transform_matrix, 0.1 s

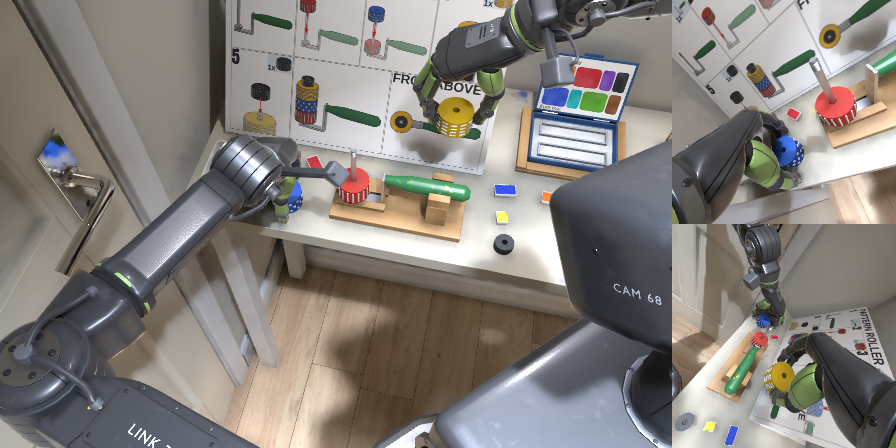R 421 -159 978, 1 -1 -100, 71 71 0, 40, tips 15 18 124, 24 73 126, 6 74 126, -11 43 56, -22 42 51. L 531 46 823, 0 0 -100, -81 58 0, 63, tips 14 -8 125, 24 -86 126, 7 -85 126, -10 -40 66, -22 -39 60. Base. Camera 39 235 1567, 46 -25 -85, -52 -85 -3
right matrix: -0.709 0.705 0.006 0.421 0.705 0.709 -0.006 -0.159 -0.009 0.000 -1.000 0.978; gripper: 0.040; thumb: 0.015 0.018 0.124; index: 0.024 0.073 0.126; middle: 0.006 0.074 0.126; ring: -0.011 0.043 0.056; little: -0.022 0.042 0.051
left matrix: -0.583 -0.813 -0.001 0.531 -0.813 0.583 -0.002 0.046 0.002 0.000 -1.000 0.823; gripper: 0.063; thumb: 0.014 -0.008 0.125; index: 0.024 -0.086 0.126; middle: 0.007 -0.085 0.126; ring: -0.010 -0.040 0.066; little: -0.022 -0.039 0.060
base: 0.000 0.000 0.000

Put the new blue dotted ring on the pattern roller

right matrix: -0.709 0.705 0.006 0.421 0.705 0.709 -0.006 -0.159 -0.008 0.000 -1.000 0.978; gripper: 0.025; thumb: 0.016 0.029 0.122; index: 0.024 0.068 0.125; middle: 0.006 0.067 0.124; little: -0.022 0.041 0.051
left matrix: -0.583 -0.813 0.000 0.531 -0.813 0.583 -0.002 0.045 0.002 -0.001 -1.000 0.824; thumb: 0.014 -0.007 0.125; middle: 0.007 -0.086 0.126; little: -0.021 -0.039 0.059
